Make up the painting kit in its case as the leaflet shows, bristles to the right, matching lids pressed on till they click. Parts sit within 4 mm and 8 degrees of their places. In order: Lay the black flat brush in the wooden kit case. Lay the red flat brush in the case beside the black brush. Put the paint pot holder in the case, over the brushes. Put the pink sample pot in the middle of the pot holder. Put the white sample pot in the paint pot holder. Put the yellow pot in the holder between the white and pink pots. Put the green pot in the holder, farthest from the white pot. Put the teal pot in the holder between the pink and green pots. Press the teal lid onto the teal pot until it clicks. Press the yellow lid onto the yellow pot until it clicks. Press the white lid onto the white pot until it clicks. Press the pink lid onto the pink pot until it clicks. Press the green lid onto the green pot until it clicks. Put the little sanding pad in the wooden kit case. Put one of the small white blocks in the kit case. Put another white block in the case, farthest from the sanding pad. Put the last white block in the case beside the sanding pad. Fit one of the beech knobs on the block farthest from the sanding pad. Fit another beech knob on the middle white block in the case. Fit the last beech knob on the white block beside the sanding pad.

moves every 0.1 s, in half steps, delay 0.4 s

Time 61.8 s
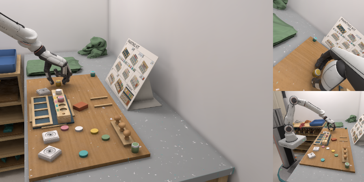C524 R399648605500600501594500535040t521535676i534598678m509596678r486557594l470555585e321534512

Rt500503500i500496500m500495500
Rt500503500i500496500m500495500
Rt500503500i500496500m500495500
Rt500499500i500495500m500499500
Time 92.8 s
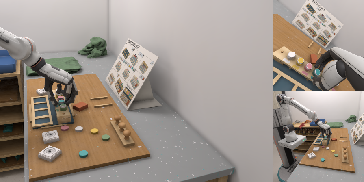C524 R425640522501600500594499535035t521538677i534594678m509595678r486561582l468559574e308527483

R512446475
R525454445
R531474434r500499502l501499501
R528494442
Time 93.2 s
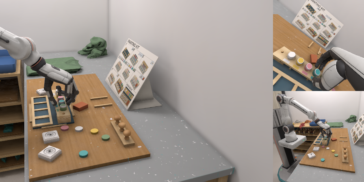C524 R425635522501600500594499535038t521537677i534596678m509596678r486559591l469556582e305527483

R516504465
hold
hold
hold
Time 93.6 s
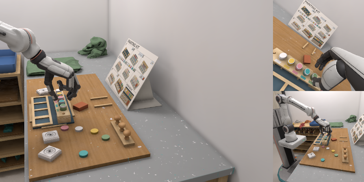C524 R430629512501600501594499535038t521537677i534596678m509596678r486558593l470556584e306527483

R499500499
hold
Rt500499500i500502501m500499499
Rt500491502i499512503m499490493
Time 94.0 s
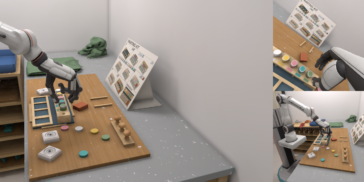C524 R432630509501600500594499535038t521537677i534596678m509596678r486557594l470555585e307527483

Rt500474503i496526503m498474473
Rt500460501i492542500m499469450
Rt500458497i491535497m501479445
Rt500471496i492525495m502492458
Rm501498478
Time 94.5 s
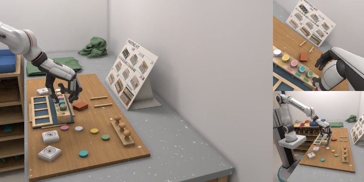C524 R432630509501600500594499535043t521532678i533603680m508590674r486557594l470555585e307527483

Rm500499490
Ri499505498
hold
hold
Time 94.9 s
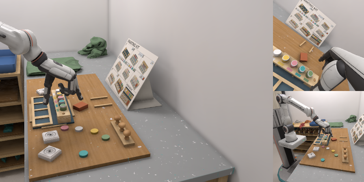C524 R432630509501600500594499535094t521487676i523642679m509563612r486557594l470555585e307527483

hold
hold
hold
hold
hold
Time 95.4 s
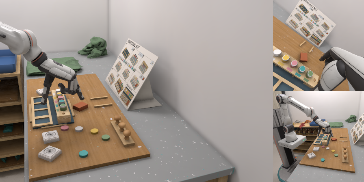C524 R432630509501600500594499535097t521485675i522644678m508562606r486557594l470555585e307527483

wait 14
R501494496t500510501i500495500
R504490490t500515501i500490500
R507490482t500515501i500491500
R512492475t500512500i500494498
R516492468t500513500i500493499
R516494465t500513500i500488500
R518496461t500512500i500487500
R519494459t500510499i499487500
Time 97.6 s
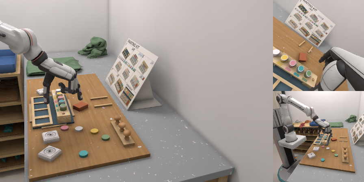C524 R434628505501600500594499535075t521501677i522633678m508562606r486557594l470555585e308527482

R520496455t500510496i500488494
R520498455t500509490i500488487
R519498456t501510483i502488480
R520498458i502490485
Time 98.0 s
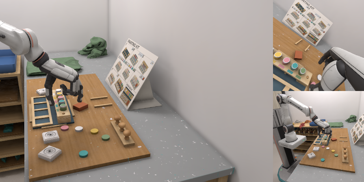C524 R437627498501600500594499535055t521515677i522620678m508562606r486557594l470555585e311527482

R522498456t501504491i501497492
R519500456t501505494i499502501
R519500456t501504497i500499499
R520498458500502497500
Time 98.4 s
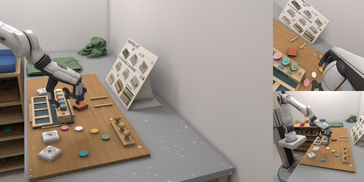C524 R442627489501600500594499535032t522528663i523602661m508562606r486557594l470555585e316528481

R520498458t500501499
R519498456
R518500458
R519498456
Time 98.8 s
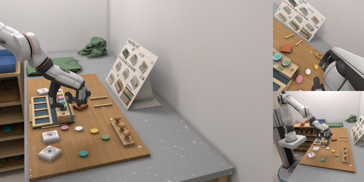C524 R446627480501600500594499535026t523534656i523601658m508562606r486557594l470555585e321529479

R520500458
R520502458
R519506456
R518508458501500499500
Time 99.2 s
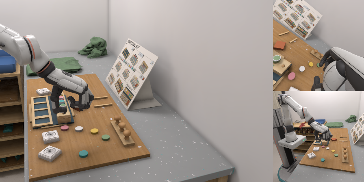C524 R451627469502600500594498534025t523534655i523599656m508562606r486557594l470555585e327530476

R518512461
R519516459
R517522463499500499500
R515526466
